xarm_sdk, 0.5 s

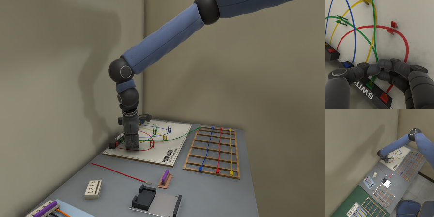R 746 -578 21, 3 -42 -90, -22 88 -42, 0, tips 0 -10 158, 15 5 159, -15 5 160. Base. Camera 538 330 446, 8 -96 -27, -99 -10 4
arm.set_servo_cartesian([745.7, -578.1, 21.5, -155.1, -3.9, -167.5])
arm.set_gripper_position(0)
arm.move_thumb(0.0, -10.1, 158.2)
arm.move_index(15.2, 4.6, 159.3)
arm.move_middle(-15.2, 5.1, 159.9)
base.move(0.0, 0.0, 0.0)

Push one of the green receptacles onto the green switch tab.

arm.set_servo_cartesian([745.7, -579.1, 20.6, -149.6, -4.0, -169.2])
arm.move_thumb(0.0, -8.1, 157.2)
arm.move_index(15.2, 2.1, 158.8)
arm.move_middle(-15.2, 3.0, 158.9)
